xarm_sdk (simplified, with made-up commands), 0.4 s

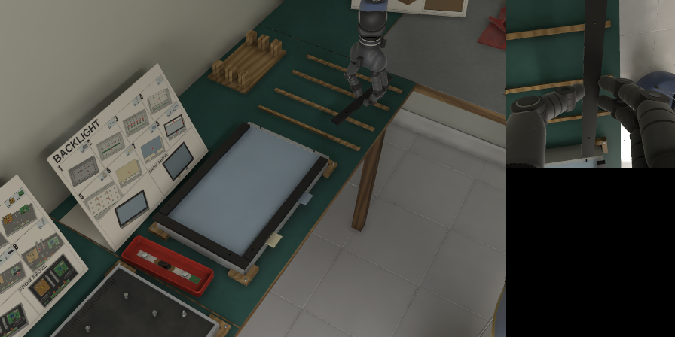R 713 -567 106, -6 1 -100, -98 18 6, 18, tips 0 -20 176, 15 20 178, -15 21 178. Base. Camera 233 793 1304, 36 -57 -74, -84 -54 0
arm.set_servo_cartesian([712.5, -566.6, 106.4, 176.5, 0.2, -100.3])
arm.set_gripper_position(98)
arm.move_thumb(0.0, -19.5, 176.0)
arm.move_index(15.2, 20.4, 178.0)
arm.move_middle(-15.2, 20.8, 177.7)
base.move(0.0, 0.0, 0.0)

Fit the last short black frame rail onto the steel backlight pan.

arm.set_servo_cartesian([740.0, -514.8, 110.2, 176.1, -0.1, -117.8])
arm.set_gripper_position(15)
arm.move_thumb(0.0, 6.1, 164.1)
arm.move_index(15.2, -1.2, 169.4)
arm.move_middle(-15.2, 0.4, 169.9)
